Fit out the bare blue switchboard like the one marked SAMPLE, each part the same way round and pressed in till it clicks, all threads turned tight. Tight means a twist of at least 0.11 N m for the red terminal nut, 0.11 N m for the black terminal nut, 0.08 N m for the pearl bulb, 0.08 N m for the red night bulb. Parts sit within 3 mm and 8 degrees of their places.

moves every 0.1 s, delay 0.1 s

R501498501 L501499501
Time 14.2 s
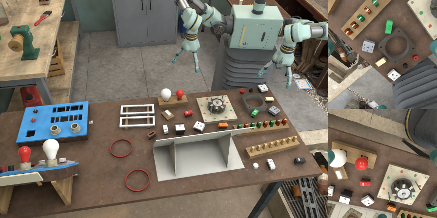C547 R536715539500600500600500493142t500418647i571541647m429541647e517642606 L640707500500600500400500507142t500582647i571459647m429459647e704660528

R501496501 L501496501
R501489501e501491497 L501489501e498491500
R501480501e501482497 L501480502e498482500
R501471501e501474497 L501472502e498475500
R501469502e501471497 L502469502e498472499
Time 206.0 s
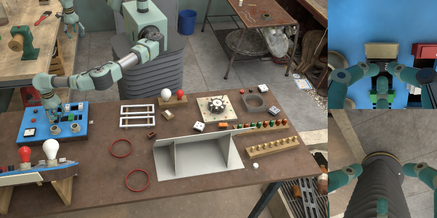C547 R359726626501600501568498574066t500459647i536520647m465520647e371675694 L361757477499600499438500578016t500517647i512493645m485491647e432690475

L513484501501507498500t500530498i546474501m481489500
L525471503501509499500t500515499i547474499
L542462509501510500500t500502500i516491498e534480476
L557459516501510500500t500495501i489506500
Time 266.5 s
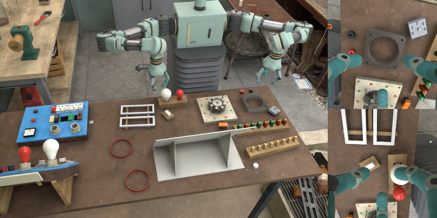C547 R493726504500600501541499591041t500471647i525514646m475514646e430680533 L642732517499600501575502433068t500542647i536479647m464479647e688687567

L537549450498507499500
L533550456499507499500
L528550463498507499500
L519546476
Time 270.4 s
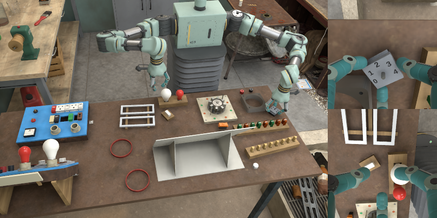C547 R493726504500600501541499591041t500471647i525514646m475514646e430680533 L658768500501600500563500422049t500531647i529483647m471483647e686702565

R508501499500497500500 L499494501500504500500t500489496
R522505494500493500500 L500486501500512500500
R541511487500487500500 L499473501500522501500t500491497i485508494
R558516480500482500500 L500458502500531501500m516508494
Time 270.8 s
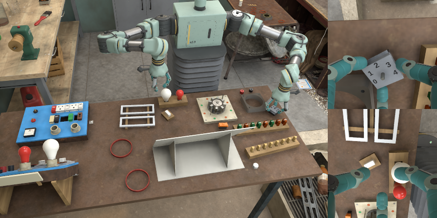C547 R498727502500600501536499593041t500471647i525514646m475514646e434680529 L658765500501600500555500416049t500530646i529483647m471483647e686700565

R570520476499478500500 L496447506500537501500t500490497m515508495
R576521475499476500500 L489440513500540500500
R579522476499475499500 L479441523500541500500
R579522476499475499500 L469444534500542500500
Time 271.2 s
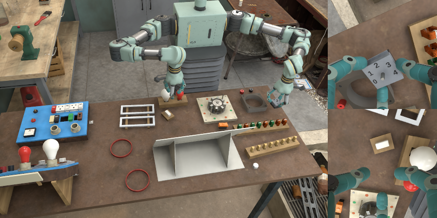C547 R520734494499600501512499599041t500471647i525514646m475514646e453682514 L656748503500600500518500402049t500530646i529483647m471483647e688691566

R579522475499475499500 L461449542500542500500
R579522474499475499500 L457453547500542500500
R579522474499475499500 L457458547500540500500
R579523474499475499500 L461464543501535500500
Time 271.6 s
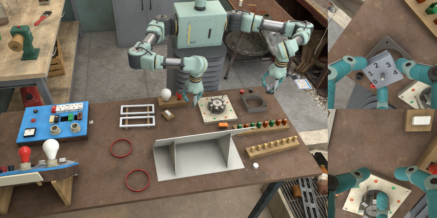C547 R545741485500600501486499599041t500471647i525514646m475514646e477684504 L644733516500600499473499404049t500530646i529483647m471483647e689683570

R578522474499475499500 L470473533501527500500
R577523474499474500500 L481483521
R570525476499476499500
R561530480498479499500
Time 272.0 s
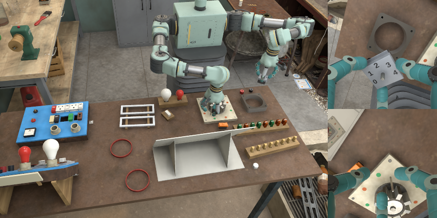C547 R569749477499600501460499591041t500471647i525514646m475514646e503687501 L637727524500600499452500412049t500530646i529483647m471483647e689679570

R545533485498484499500
R526534491
R511527496
R502517499
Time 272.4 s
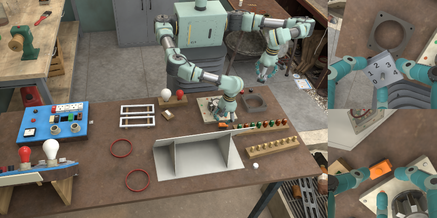C547 R580759473500600500447500585041t500471647i525514646m475514646e517693503 L636727525500600500451500413049t500530646i529483647m471483647e689679570

hold
hold
hold
hold
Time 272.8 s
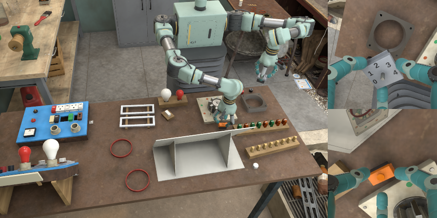C547 R581761472500600500447500585041t500471647i525514646m475514646e517694503 L636727525500600500451500413049t500530646i529483647m471483647e689679570

R499499501
hold
hold
L497498500
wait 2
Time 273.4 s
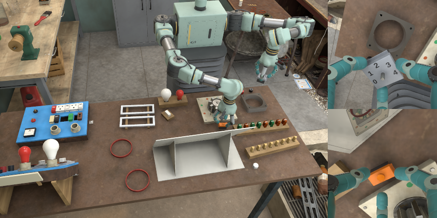C547 R581761472500600500447500585041t500471647i525514646m475514646e517694503 L636727524500600500451500413049t500530646i529483647m471483647e688679570

hold
hold
R497501503
R495504505501501500500
R495509504
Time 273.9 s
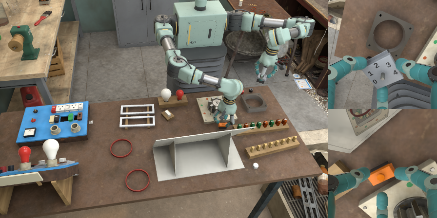C547 R580762473500600500447500585041t500471647i525514646m475514646e516695503 L636727524500600500451500413049t500530646i529483647m471483647e688679569

R496513503
R497514502500501500500
R498513501
hold
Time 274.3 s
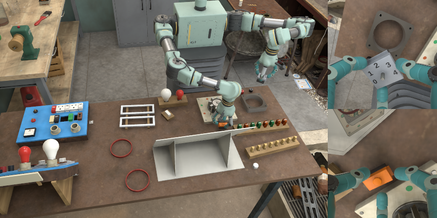C547 R580766473500600501448499586041t500471647i525514646m475514646e516697503 L636727524500600500451500413049t500530646i529483647m471483647e688679569

R499504501
hold
hold
hold
hold
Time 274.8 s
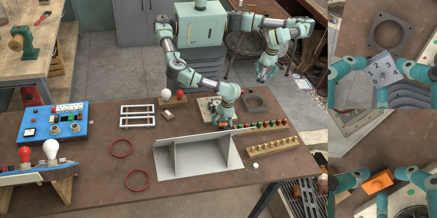C547 R580768473500600500448500586041t500471647i525514646m475514646e516698503 L636727524500600500451500413049t500530646i529483647m471483647e688679569

hold
R498499501
R497499501
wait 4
Rt500505500i496498500m504498500
hold
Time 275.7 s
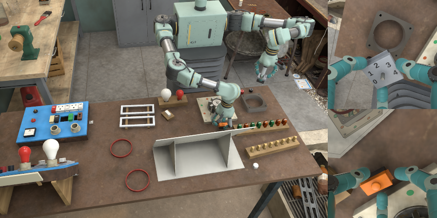C547 R579768473500600500448500586041t500471647i525514646m475514646e516698503 L636727524500600500451500413049t500530646i529483647m471483647e688679569

Rt500505500
R499498501t500505500i496498500m504498500
Rt500505500i496498500m504498500
Rt500505500i496498500
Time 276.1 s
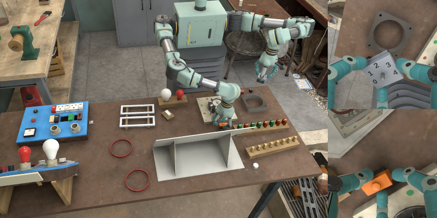C547 R579768473500600500448500586030t500478647i520512646m479512646e516698503 L636727524500600500451500413049t500530646i529483647m471483647e688679569

Rt500505500i496498500m504498500
Rt500500499i496498500m499500500
Rt500502499i499499499m501499499
Rt500506497i495497497m506496497
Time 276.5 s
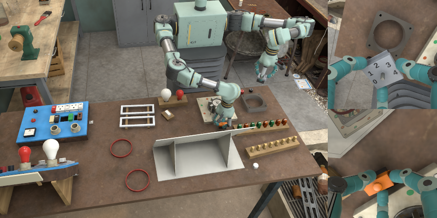C547 R579768473500600500449500586026t500480647i517510647m480512647e516698503 L636727524500600500451500413049t500530646i529483647m471483647e688679569

Rt500510496i491494495m513493494
Rt500512495i488493494m515491493
R499494501500501500500
R499485501500504500500
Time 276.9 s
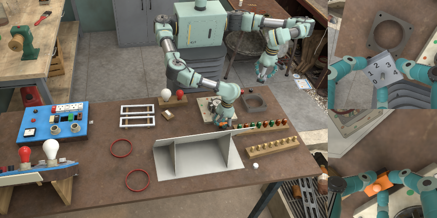C547 R579768473500600500448500586022t500482646i516509646m482511646e516698503 L636727524500600500451500413049t500530646i529483647m471483647e688679569

R498471501500507500500
R497456502500510500500
R488446505500512500500m513490493
R475443510500512500500e472471496
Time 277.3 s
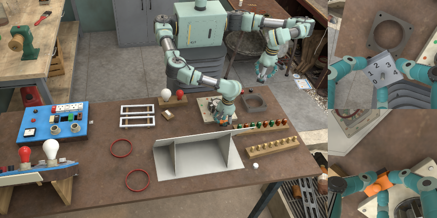C547 R579759473500600500455500589022t500482646i516509646m482511646e514691502 L636727524500600500451500413049t500530646i529483647m471483647e688679569

R458450515500513500500e453474496
R442460520500513500500e438482497
R431470524500514500500e429487500 L498498501
R425476527500513500500e424489505
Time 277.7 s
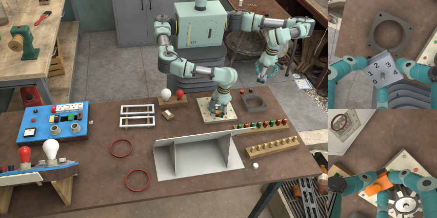C547 R567744478500600500468500595022t500482646i516509646m482511646e497684501 L636727524500600500451500413049t500530646i529483647m471483647e688679569

R422479528501513500500e423492510
R421481529501513500500
R421481529501514500500
R421482528501514500500
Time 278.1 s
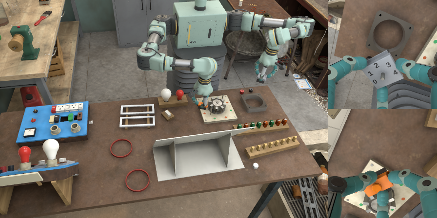C547 R543738486500600500481500598022t500482646i516509646m482511646e472682505 L636727524500600500451500413049t500530646i529483647m471483647e689679570

R421482528501514500500
R421482528501513501500
R421482529500513501500
R421482529500513501500
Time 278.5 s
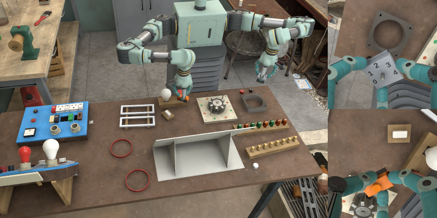C547 R519733494501600500496500600022t500482646i516509646m482511646e449680516 L636727524500600500451500413049t500530646i529483647m471483647e689679570

R427483527500512500500
R435485524501511500500
R452488519501508500500
R471493512
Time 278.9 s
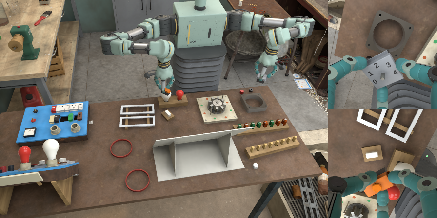C547 R497728502501600500509500600022t500482646i516509646m482511646e431679532 L636727524500600500451500413049t500530646i529483647m471483647e689679570

hold
R496498503500501501500
hold
hold
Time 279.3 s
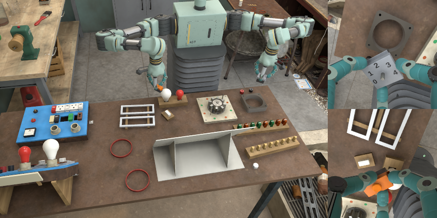C547 R492727504500600500512500599022t500482646i516509646m482511646e429679534 L636727524500600500451500413049t500530646i529483647m471483647e688679569

Ri488494494m513489493
R499499501 B501498497
B502492487
B504482472
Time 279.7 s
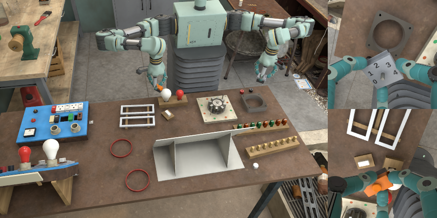C547 R491726505500600500513500599022t500482646i515509646m482511646e427679536 L635727524500600500451500413049t500530646i529483647m471483647e687679567

B507473458
B509465446
B510458436
R499499501 B510453429
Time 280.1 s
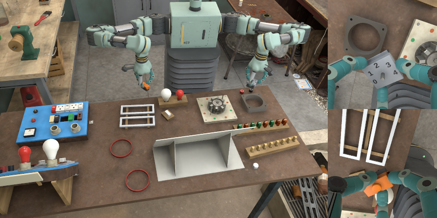C547 R465727509500600500526500597022t500482646i515509646m482511646e403679551 L611727508500600500440500420049t500530646i529483647m471483647e665678542

B510452426
B510452426
B510454428
B509458435
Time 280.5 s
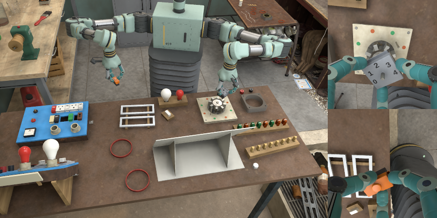C547 R426727523500600500546500589022t500482646i515509646m482511646e375679577 L568727492500600500424500435049t500530646i529483647m471483647e629679513

B508464444
B507472456
B505481470
B503490485
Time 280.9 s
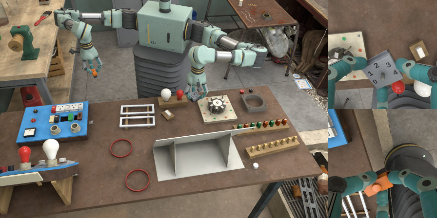C547 R400727539501600500559500581022t500482646i515509646m482511646e360679596 L535726486501600500415500447049t500530646i529483647m471483647e603679499

B503495491
B507493484
B514486470
B520479456
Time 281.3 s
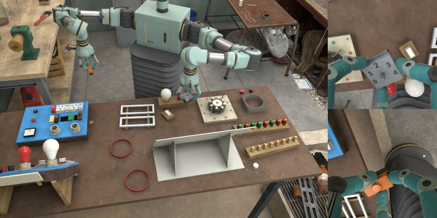C547 R396726543499600500562501578022t500482646i515509646m482511646e355679602 L528727484499600500413499451049t500530646i529483647m471483647e592679492

B526472443
B530467434
B532464428
B532463425
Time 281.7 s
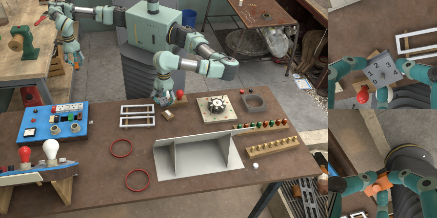C547 R369727556500600500575500566022t500482646i515509646m482511646e341679624 L489727476500600500406500467049t500530646i529483647m471483647e553678472

B532463425
B531465430
B528469437
B524474446
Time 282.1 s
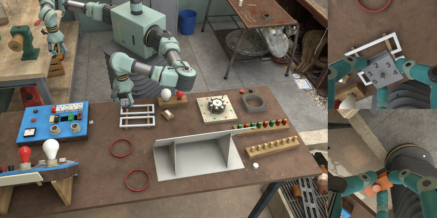C547 R343727580500600500587500549022t500482646i515509646m482511646e330679651 L444727476500600500401500488049t500530646i529483647m471483647e507679459

B518480458
B512486473
B506494488
Rt499510496i489494495
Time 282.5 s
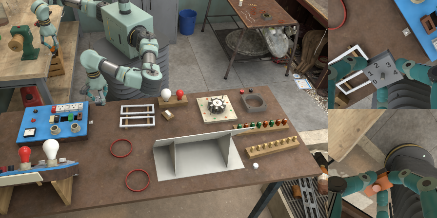C547 R332727595500600500592500539022t500482646i515509646m482511646e327679664 L421726480500600500400500499049t500530646i529483647m471483647e487679456

hold
hold
hold
hold
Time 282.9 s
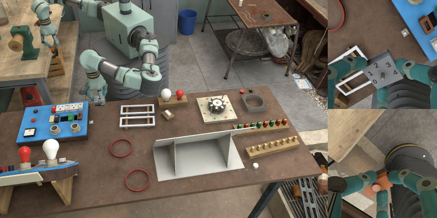C547 R333726594500600500592500539022t500482646i515509646m482510646e327679663 L422727479500600500400500499049t500530646i529483647m471483647e487679456

hold
hold
hold
L486504500500499500500
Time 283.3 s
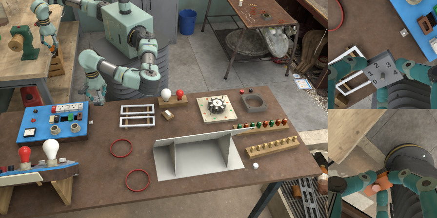C547 R332727594500600500592500539022t500482646i515509646m482510646e327679663 L421727479500600500400500499049t500530646i529483647m471483647e487679456

L468510500500498500500
Rt499511495i490494495m514490492 L445517499500497499500
L430521499500496499500
L421524499500495499500
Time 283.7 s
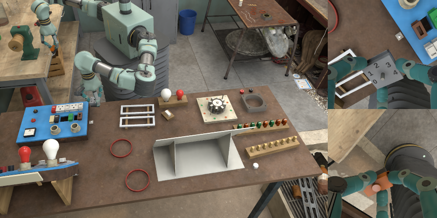C547 R333727594500600500592500539022t500482646i515509646m482510646e327679663 L411730479501600500400501497049t500530646i529483647m471483647e473680455

L419526499500495499500
L419527499500495499500
L423528499500495499500
L434530499499495500500
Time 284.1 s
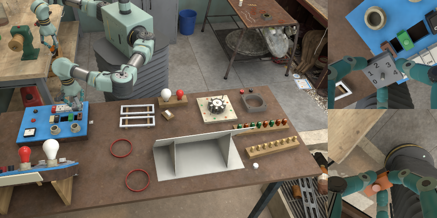C547 R332727594500600500592500539022t500482646i515509646m482510646e327679663 L386738478503600501400503491049t500530646i529483647m471483647e449683460

L449533499499495500500
L468530500
L484525500
L495515500500499501500
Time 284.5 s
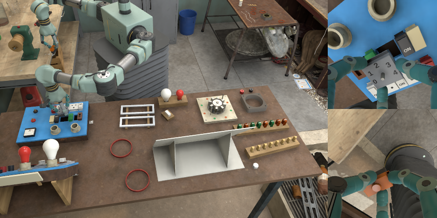C547 R332727594500600500592500539022t500482646i515509646m482510646e327679663 L370748478504600501401504487049t500530646i529483647m471483647e437689465

L500507500500499501500
hold
hold
L501499500
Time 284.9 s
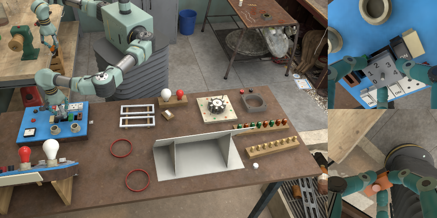C547 R332727594500600500592500539022t500482646i515509646m482510646e327679663 L369751478503600501401503486049t500530646i529483647m471483647e437690465

R501499500
hold
hold
L502499499
L502499498
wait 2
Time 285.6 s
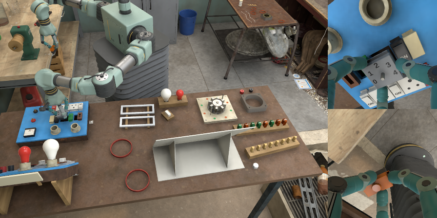C547 R332727594500600500592500539022t500482646i515509646m482510646e327679663 L369751478503600501401503486049t500530646i529483647m471483647e437690465

hold
L502498500
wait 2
L501499501
L500501502500500499500
L500504502
L500508502
